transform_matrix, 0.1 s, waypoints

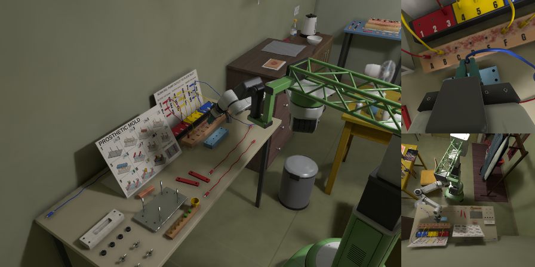R 871 60 104, 53 11 -84, 15 -99 -3, 11. Base. Camera -275 1103 1086, 63 -53 -57, -65 -76 -1
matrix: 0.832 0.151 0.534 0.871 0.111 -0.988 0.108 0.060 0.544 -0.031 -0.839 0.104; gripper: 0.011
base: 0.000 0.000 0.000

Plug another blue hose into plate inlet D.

matrix: 0.754 0.245 0.610 0.918 0.186 -0.969 0.160 0.053 0.630 -0.007 -0.777 0.084; gripper: 0.000
